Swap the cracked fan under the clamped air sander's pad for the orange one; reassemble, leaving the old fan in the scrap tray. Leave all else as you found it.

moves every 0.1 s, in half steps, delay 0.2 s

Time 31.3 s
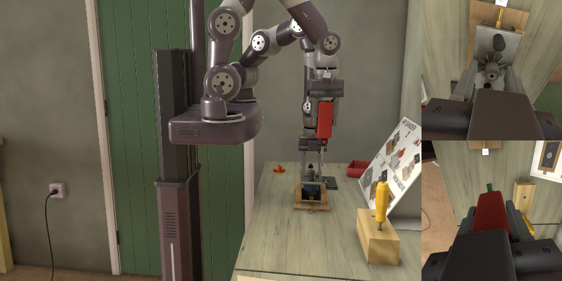C514 R581557525499600501600501495046e532451526 L585609569500600500402500520046e577482575

L499498502500502500460
L498500503500500500475
hold
hold
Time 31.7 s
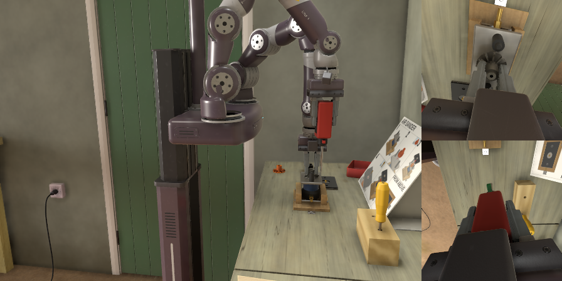C514 R581557525499600501600501495046e533451526 L585609569500600500402500521022e577482575

hold
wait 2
L497488500
L497474500
L497456500
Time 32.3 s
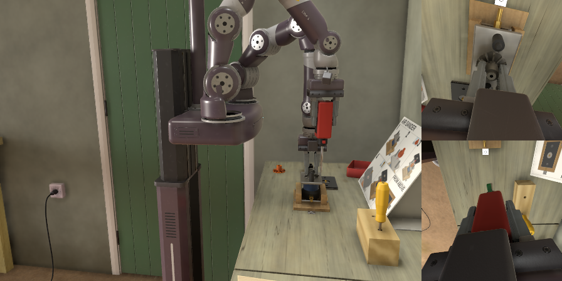C514 R581557525499600501600501495046e533451526 L585609569500600500402500521022e577482575

L498444499
L498434499
L505434506
L531460535
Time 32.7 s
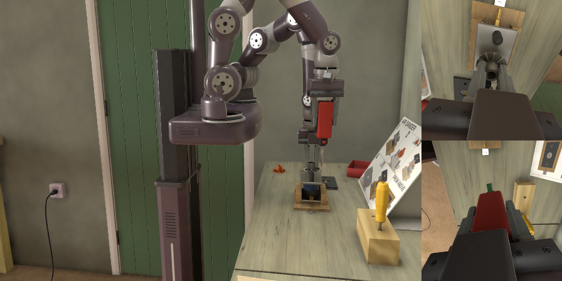C514 R581557525499600501600501495046e532451526 L585601569500600500402500521022e574477578

L561488562
L575506576
L580514580
L580516580
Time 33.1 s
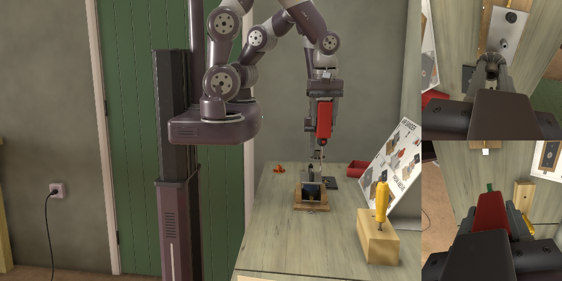C514 R581557525499600501600501495046e533451526 L596594580499600500402500521022e577470590

L577516580
L579516581
L579518581
L577518580501500498500
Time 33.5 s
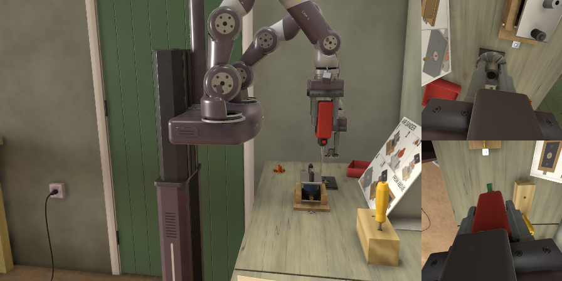C514 R581557525499600501600501495046e532451526 L613598596499600500402500521022e588475603

L580518580
L581516581
L580516580
L578516579
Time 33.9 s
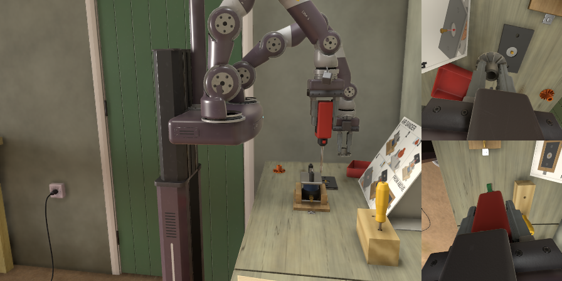C514 R581557525499600501600501495046e532451526 L630602613499600500402499521022e596483615

L578518579
L579518581
L578520579500500497500
L572536571
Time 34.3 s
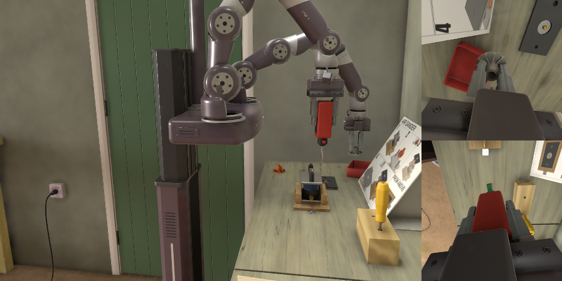C514 R581557525499600501600501495046e532451526 L647605630499600500402499521022e602495625

L559556561
L536578538
L513590515
L502576504
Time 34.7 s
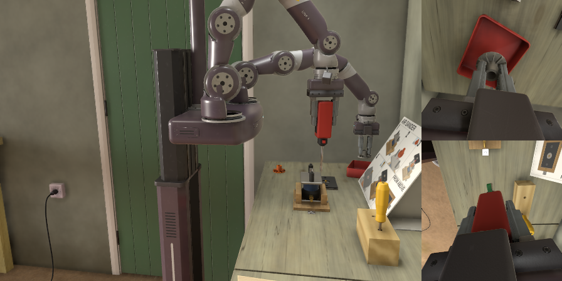C514 R581557525499600501600501495046e532451526 L660617643499600499402499521022e606516633

L497554500
L496534499
L496522499
L498510499
